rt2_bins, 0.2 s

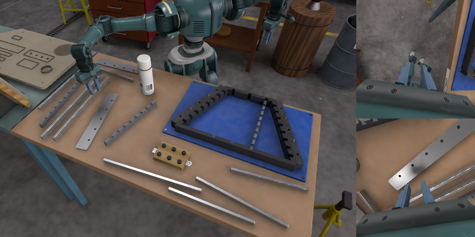R 173 -666 112, 13 3 -99, 39 -92 3, 28. L 325 246 209, 0 0 -100, 38 -92 0, 28. Base. Camera 1159 -727 936, -58 31 -75, 47 88 0

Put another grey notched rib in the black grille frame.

0 117 114 127 129 127 99 191 128 128 128 128 128 128 190 128 128 128
